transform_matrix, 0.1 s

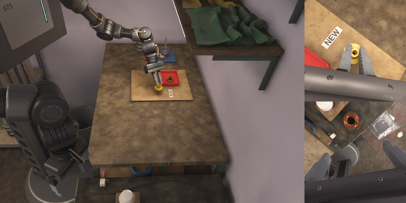R 539 -333 285, 0 0 -100, 0 -100 0, 110. L 500 423 82, 50 -37 -78, -59 -81 0, 15. Base. Camera 880 -578 929, -28 68 -68, 91 42 4
right matrix: 1.000 0.001 0.000 0.539 0.001 -1.000 0.000 -0.333 0.000 0.000 -1.000 0.285; gripper: 0.110
left matrix: 0.631 -0.591 0.503 0.500 -0.465 -0.807 -0.365 0.423 0.622 -0.003 -0.783 0.082; gripper: 0.015
base: 0.000 0.000 0.000

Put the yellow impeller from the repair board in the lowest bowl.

right matrix: 1.000 0.001 0.000 0.538 0.001 -1.000 0.000 -0.333 0.000 0.000 -1.000 0.285
left matrix: 0.658 -0.540 0.524 0.494 -0.425 -0.841 -0.334 0.444 0.621 -0.002 -0.783 0.121; gripper: 0.000
